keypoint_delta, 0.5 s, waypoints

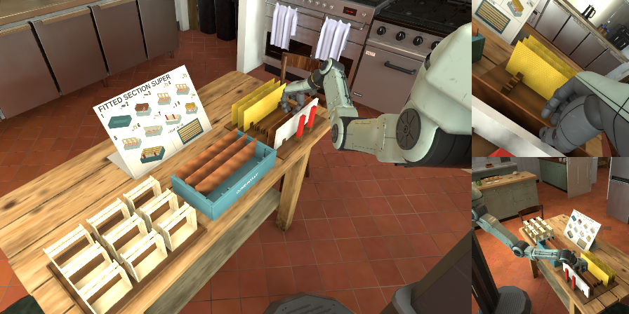R 259 763 1100, -1 100 1, -77 -1 64, 14, tips 19 40 148, 30 73 150, 8 73 149, -13 48 80. Base. Camera 871, 2 69 72, 100 -2 0

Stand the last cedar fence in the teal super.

R499506501497500503504500497t500501500i500497499m500498500r500500500 B500500500
